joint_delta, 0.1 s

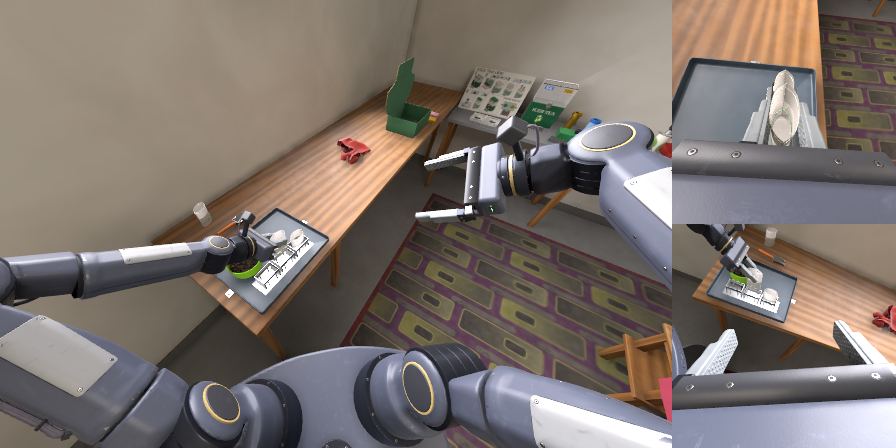R joints 0 -23 -14 106 27 70 83, 350 -230 433, 53 61 -59, 84 -42 33, 110. L joints 36 37 43 122 20 -6 101, 504 107 143, 57 -56 -60, -70 -71 0, 29. Torso joints 486. Base. Camera 48 12 719, 64 -13 -76, -17 -98 2

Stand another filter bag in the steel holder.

R500500500500500500500500 L515528504501487486485499 B500500500
